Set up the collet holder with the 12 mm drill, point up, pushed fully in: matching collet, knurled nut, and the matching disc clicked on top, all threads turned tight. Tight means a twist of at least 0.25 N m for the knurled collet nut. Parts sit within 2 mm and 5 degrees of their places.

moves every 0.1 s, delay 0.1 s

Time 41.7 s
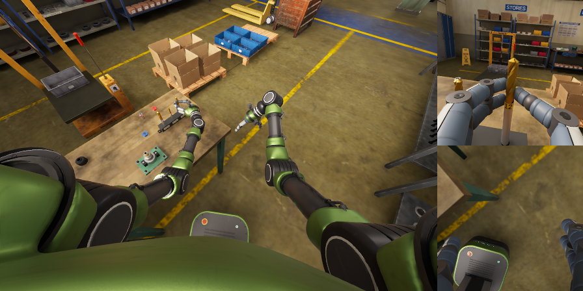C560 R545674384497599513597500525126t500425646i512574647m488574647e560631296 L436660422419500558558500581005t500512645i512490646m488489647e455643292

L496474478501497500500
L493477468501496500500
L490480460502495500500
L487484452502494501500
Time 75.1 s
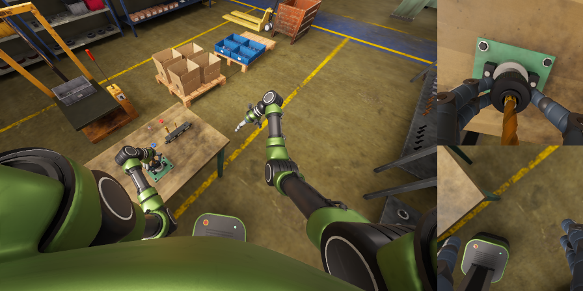C560 R545674384497599513597500525126t500425646i512574647m488574647e560631296 L404704337499600499564501577041t500531645i512472646m488473646e445653254

L500498500500553499500t500492499i500507499m500507499
L500498500500531499500t500501500i500499500m500499500
L500498500500498499500t500502500i500498500m500498500
L501499500500466500500t500503500i500497500m500497500
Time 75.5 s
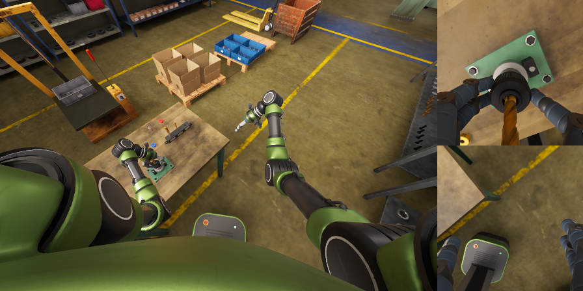C560 R545674384497599513597500525126t500425646i512574647m488574647e560631296 L404704337500600500597500522043t500532645i512471646m488472647e439652263

L501499499500443500500
L501499498500433500500
L501499498500430500500t500499500
L501499499501430500500t500499500i500498500m500497500
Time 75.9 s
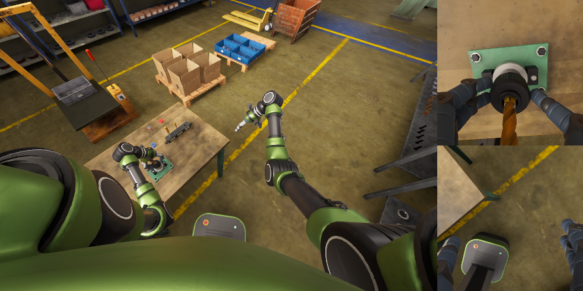C560 R545674384497599513597500525126t500425646i512574647m488574647e560631296 L404704337500600499573501568048t500535645i512469646m488469647e443653256

L501499499501431501500t500500501
L501498500501432501500i500500501m500501500
L501498500502448501500i500504500m500505500
hold
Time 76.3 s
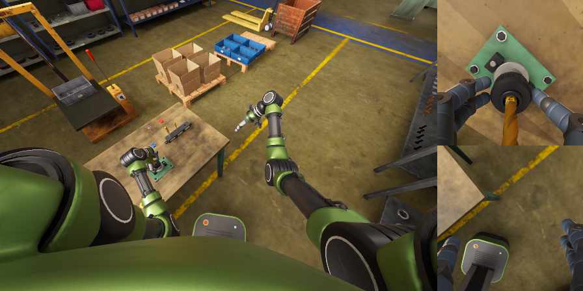C559 R545674384497599513597500525126t500425646i512574647m488574647e560631296 L404704337500600498499502600050t500535646i512468646m488467647e450653247

L501499500501503501500i500505500m500505500
L500500499500532500500t500497499i500501500m500501500
L499500499500552500500t500489497i500507498m500506498
L499499500501563500500t500481495i500513497m500512497
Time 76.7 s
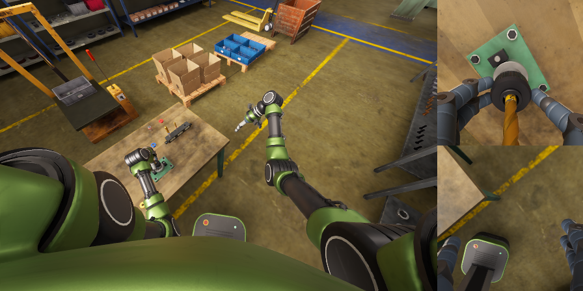C559 R545674384497599513597500525126t500425646i512574647m488574647e560631296 L404704337500600499489501599046t500534646i512471647m488472647e451653246

L500499500501567500500t500478493i500516495m500516495
L500498500501569499500t500479494i500515496
L500498500500569499500t500479494i500517495m500517495
L500498500500569499500
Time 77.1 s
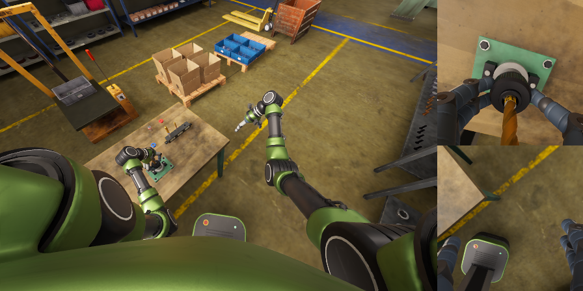C560 R545674384497599513597500525126t500425646i512574647m488574647e560631296 L404704337499600500560501580041t500531644i512472646m488473646e445653253

L500498500500558499500t500489498i500509498m500509498
L500498500500537499500t500499500i500500501m500500501
L501498500500505499500t500501500i500498500m500498500
L501498500500472499500t500502500i500497500m500497500
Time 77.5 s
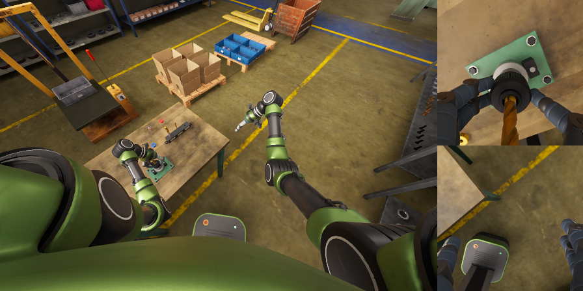C559 R545674384497599513597500525126t500425646i512574647m488574647e560631296 L404704337499600500597501523043t500532645i512472646m488472646e439652263

L501499499500447500500t500502499
L501499498500435500500t500502500i500498500
L501499498501431500500t500501500
L501499498501430500500t500499500i500498500m500498500
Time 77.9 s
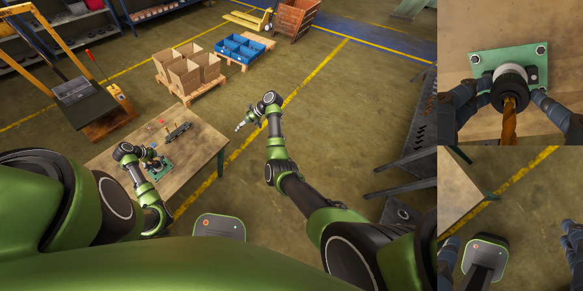C560 R545674384497599513597500525126t500425646i512574647m488574647e560631296 L404704337499600499576501565048t500534644i512469646m488469646e443653257

L501499499501430500500t500500501i500498500m500497500
L501499499501432500500i500498500
L501498500502444501500i500505500m500505500
L501498501502466501500i500505500m500505500
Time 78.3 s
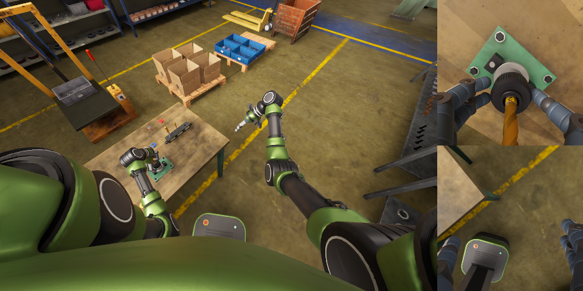C559 R545674384497599513597500525126t500425646i512574647m488574647e560631296 L404704337500600498503502600051t500535645i512467646m488467646e450653248

L501499500502495501500
L501500499500526500500i500501500m500500501
L500500499500549500500t500493499i500504499m500504499
L500499500500562500500t500485497i500510498m500510498
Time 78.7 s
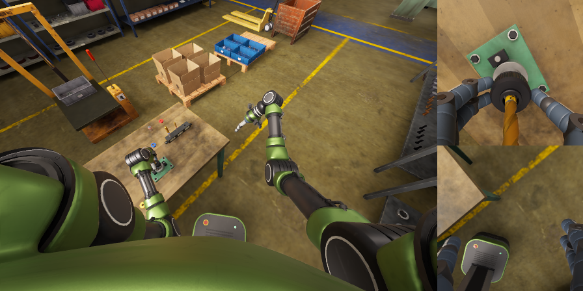C559 R545674384497599513597500525126t500425646i512574647m488574647e560631296 L404704337500600500485500599047t500535646i512471646m488471647e451653245

L500499500501567500500t500477494i500516496m500516496
L500498500501569499500t500479494i500517496m500516496
L500498500501569499500t500479493i500518495m500517495
L500498500500569499500
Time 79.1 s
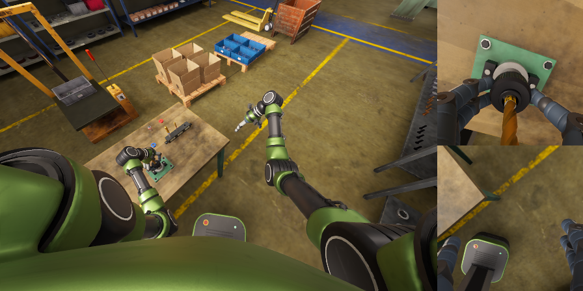C560 R545674384497599513597500525126t500425646i512574647m488574647e560631296 L404704337499600499558501582042t500531645i512472646m488473646e446653253

L500498500500560499500t500479494
L500497500500539499500
hold
hold
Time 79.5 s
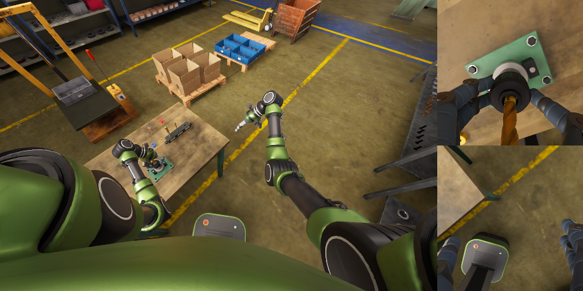C560 R545674384497599513597500525126t500425646i512574647m488574647e560631296 L404704337500600500597500525041t500531645i512472646m488473646e439652263

hold
hold
L501498500500501500500t500487497i500511498m500511498
L501498500500498500500t500498500i500502500m500502500
L500498500500479500500t500501500i500499500m500499500
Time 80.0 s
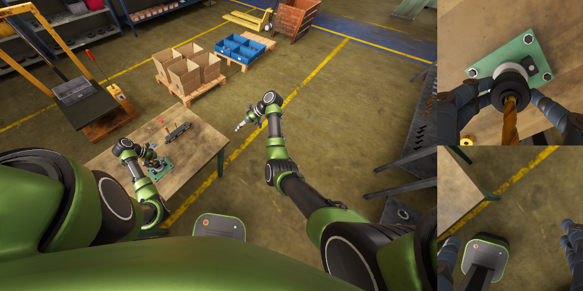C559 R545674384497599513597500525126t500425646i512574647m488574647e560631296 L404704337500600500598500520042t500531645i512472646m488472646e438652264

L500499500501456500500t500502500i500498500m500498500
L501499499501439500500t500503500i500497500m500497500
L501499498501432500500
L501499498501430500500
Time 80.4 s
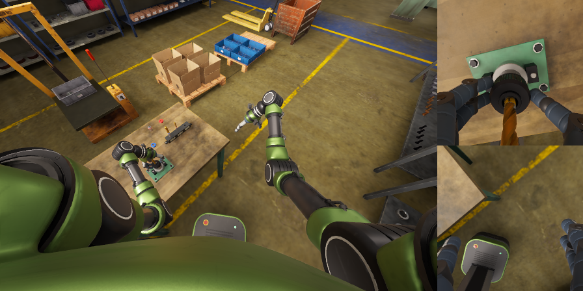C560 R545674384497599513597500525126t500425646i512574647m488574647e560631296 L404704337500600500582500557047t500534645i512470646m488469647e442653258

L501499498501430500500t500500499i500498500m500498500
L501499499501431500500t500499500i500498500m500498500
L501499500501435501500t500497500i500503500m500504500
L501499501502454501500t500496501i500505500m500505500
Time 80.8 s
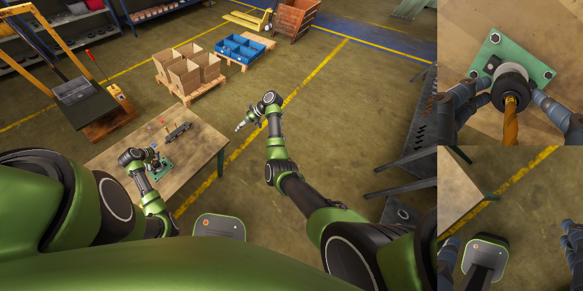C559 R545674384497599513597500525126t500425646i512574647m488574647e560631296 L404704337500600499513501599050t500535645i512468646m488468647e449653248

L501499500502479501500t500501501m500505500
L501499499501512500500t500502500i500505500m500501500
L500499499500539500500t500493498i500505499m500506498
L500499500500557500500t500483496i500511498m500512497
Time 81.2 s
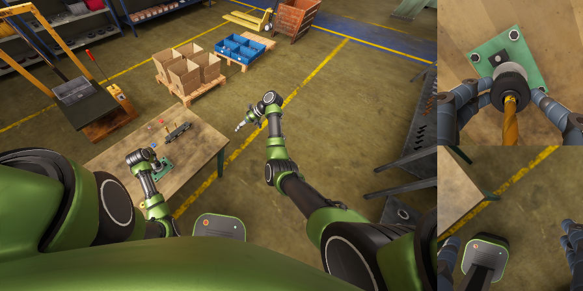C559 R545674384497599513597500525126t500425646i512574647m488574647e560631296 L404704337500600500480500598046t500534646i512471647m488471647e451653245

L500499500500565500500t500476493i500516495m500517495
L500499500501568500500
L500498500501569500500i500518495m500517496
L500498500501569499500m500517495
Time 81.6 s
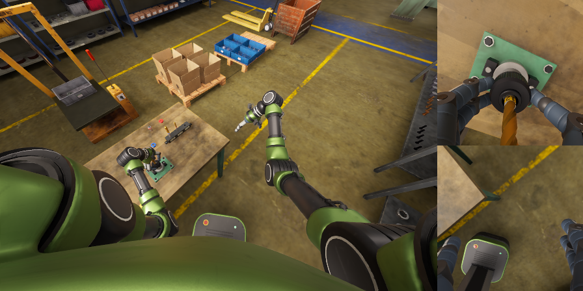C560 R545674384497599513597500525126t500425646i512574647m488574647e560631296 L404704337499600499549501587041t500531645i512472646m488473646e447653252

L500498500500567499500t500482495i500515496m500515496
L500498500500551499500t500492499i500506499m500506499
L500498500500529499500t500501500i500499500m500499500
L500498500500494499500t500502500i500498500m500498500
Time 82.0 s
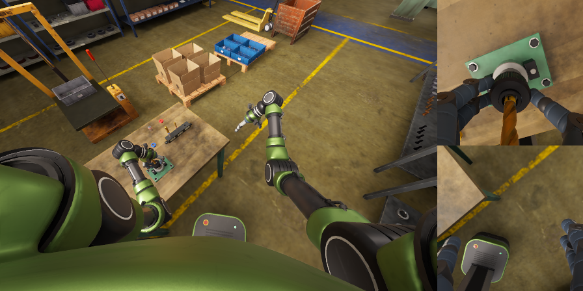C559 R545674384497599513597500525126t500425646i512574647m488574647e560631296 L404704337499600500596501529042t500531645i512472646m488472646e439652262

L500499500500463500500t500503500i500497500m500497500
L501499499500442500500
L501499498500433500500i500498500
L501499498500430500500t500500499m500499500
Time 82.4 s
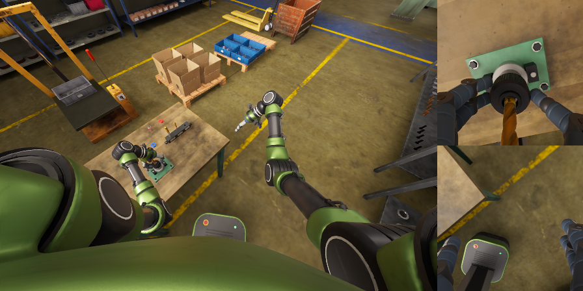C560 R545674384497599513597500525126t500425646i512574647m488574647e560631296 L404704337499600500585501553048t500534645i512469647m488469646e441653259

L501499498501430500500t500499500i500498500m500498500
L501499499501431501500t500500501i500498500
L501499500502433501500t500501501i500502500m500501500
L501498501502450501500i500505500m500505500
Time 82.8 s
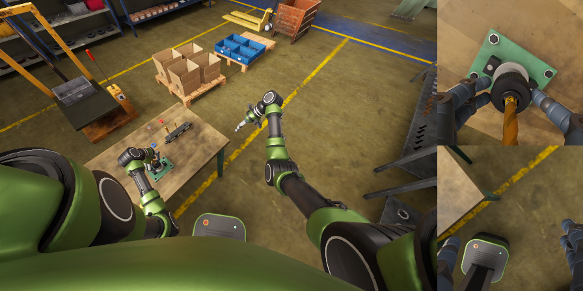C559 R545674384497599513597500525126t500425646i512574647m488574647e560631296 L404704337500600498517501598050t500534645i512467647m488468646e449653249

hold
L501499499501506500500i500505500m500505500
L500500499500534500500t500498500i500501500m500501500
L500500499500554500500t500491498i500506499m500506499
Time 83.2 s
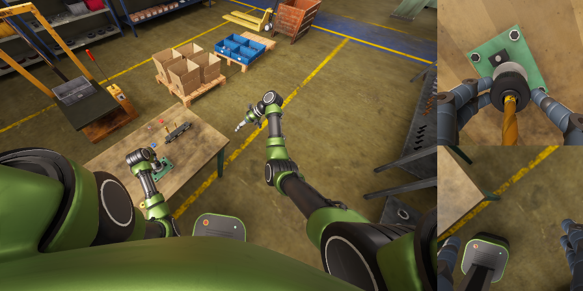C559 R545674384497599513597500525126t500425646i512574647m488574647e560631296 L404704337500600500478500598047t500535646i512471647m488471647e451653245

L500499500500564500500t500483496i500512497m500511497
L500499500501568500500t500478493i500516495m500516495
L500498500501569499500
L500498500501569499500t500479494i500518495m500517495
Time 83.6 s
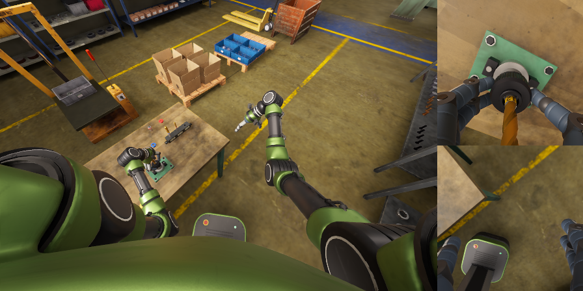C560 R545674384497599513597500525126t500425646i512574647m488574647e560631296 L404704337499600499545501589042t500531645i512472646m488473646e447653251

L500498500501568499500t500480495i500517496m500516496
L500498500500555499500t500490498i500508498m500508498
L501498500500534499500t500501500i500499500m500500501
L501498500500501499500t500502500i500498500m500498500
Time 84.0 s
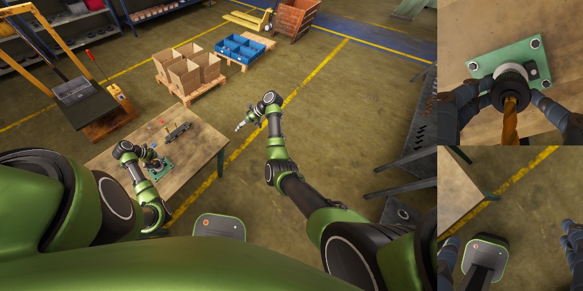C559 R545674384497599513597500525126t500425646i512574647m488574647e560631296 L404705337499600500595501531042t500531645i512472646m488473646e439652262

L501498500500468500500t500503500i500497500m500498500
L500499499500445500500m500498499
L501499498500434500500
L501499498501431500500t500499500
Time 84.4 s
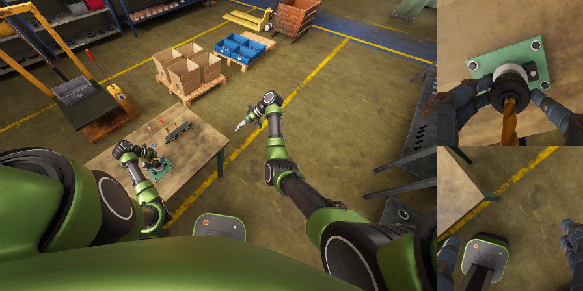C560 R545674384497599513597500525126t500425646i512574647m488574647e560631296 L404704337500600500587500550048t500534645i512469646m488469646e441652259

L501499499501430500500t500499500i500498500m500497500
L501499499501430501500t500500501
L501499500501431501500i500498500
L501498500502445501500t500501501i500505501m500504501
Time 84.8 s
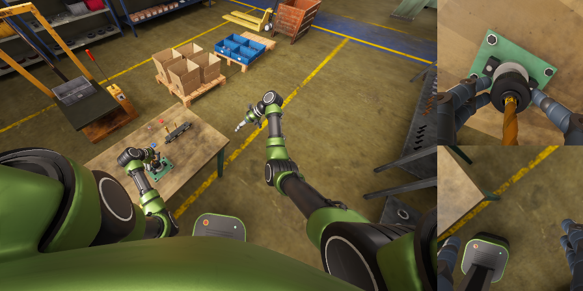C559 R545674384497599513597500525126t500425646i512574647m488574647e560631296 L404704337500600499522501598049t500534645i512468646m488468646e449653249

Li500505500m500504501
L500499500501499500500m500504500
L500500499500530500500i500501500m500505500
L500500499500551500500t500493499i500505499m500504499
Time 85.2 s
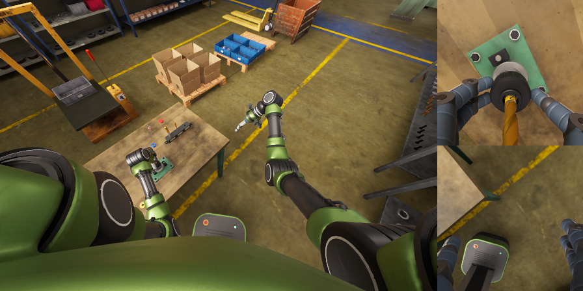C559 R545674384497599513597500525126t500425646i512574647m488574647e560631296 L404704337500600500477500597048t500535646i512471647m488470647e451653245

L500499500501563500500t500485497i500511498m500509498
L500499501501567500500t500478494i500516496m500514496
L500498501501568500500t500479493i500517495m500515495
L500498500501569500500t500478493i500519494m500518495
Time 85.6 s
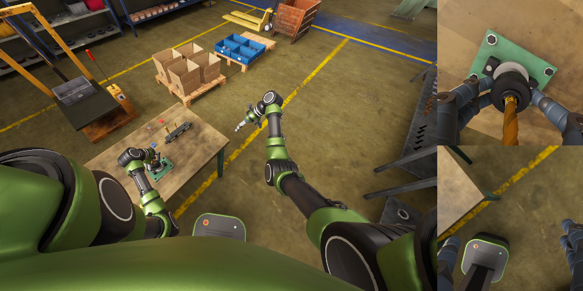C559 R545674384497599513597500525126t500425646i512574647m488574647e560631296 L404705337499600499542501591042t500531645i512472647m488473646e447653251

L499498500500569499500t500479494
L500497500500559499500
L500497500500537499500
L500497500500517499500
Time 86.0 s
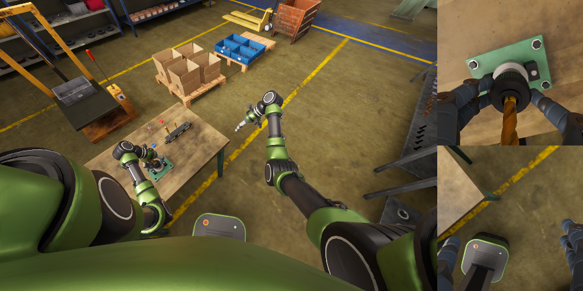C559 R545674384497599513597500525126t500425646i512574647m488574647e560631296 L404705337499600500594501534041t500531645i512472646m488473646e440652261

hold
hold
hold
L501498500500501500500t500483495i500516496m500514496
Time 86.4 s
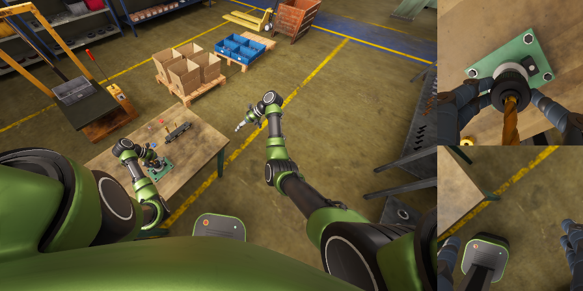C559 R545674384497599513597500525126t500425646i512574647m488574647e560631296 L404705337500600500598500519041t500531645i512472646m488473646e438652264

L501498500500498500500t500494499i500506499m500505499
L501498500500478500500t500501500i500499500m500499500
L501498500500455500500t500502500i500498500m500498500
L501498500500438500500t500503500i500497500m500497500
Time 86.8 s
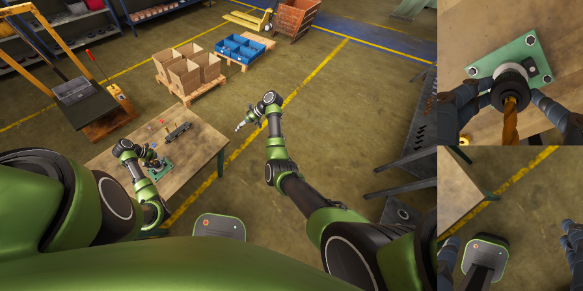C559 R545674384497599513597500525126t500425646i512574647m488574647e560631296 L404704337500600500595500532044t500533645i512471647m488471646e439652263

L501499499500432500500t500503500i500497500m500498500
L501499498501430500500t500502500
L501499498501429500500t500499500
L501499499501430501500t500499500i500498500m500498500
